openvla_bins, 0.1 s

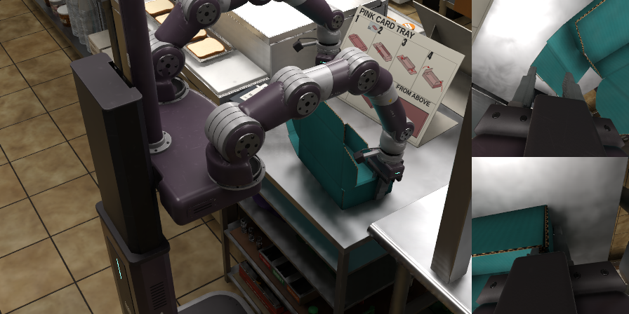R 390 98 1840, -12 79 60, 42 59 -69, 13. L 268 -206 1981, 3 82 58, -37 54 -76, 45. Base. Camera 1287, -4 -77 -64

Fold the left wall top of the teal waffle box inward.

127 130 127 127 124 124 11 126 126 127 125 106 112 117 128 128 128
